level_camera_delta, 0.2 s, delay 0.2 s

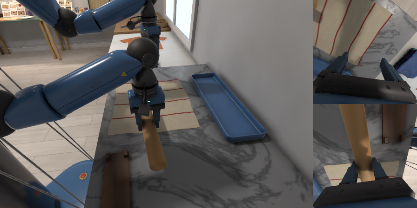R -35 362 355, 0 100 0, -98 0 -21, 43. L -34 276 726, 0 100 0, -44 0 90, 94. Base. Camera 446, -2 62 78, 100 3 0

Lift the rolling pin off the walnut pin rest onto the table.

R499499500500500500490 L499500500 B556534515
